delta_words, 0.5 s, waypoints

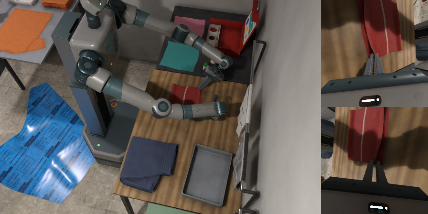R 185 1610 969, -44 84 31, 84 51 -19, 11. L 233 1609 1200, -54 84 -9, -84 -52 19, 4. Base. Camera 2436, -2 84 54, 100 2 0

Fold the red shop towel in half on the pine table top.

R right 1 up 3 tipaway 0 open 7 L right 2 up 3 tipaway 0 open 14 B500500500
